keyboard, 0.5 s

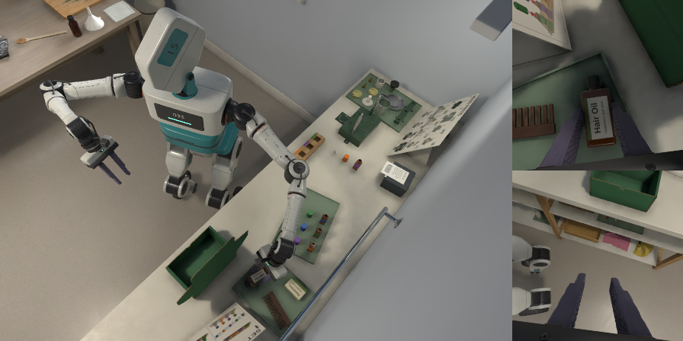R -447 1265 663, 39 88 -25, -54 0 -84, 39. L 104 1455 324, -29 94 -18, -53 0 85, 45. Base. Camera 1487, 6 87 49, 100 -7 0

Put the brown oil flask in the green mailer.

L> d3 r26 w2 x12
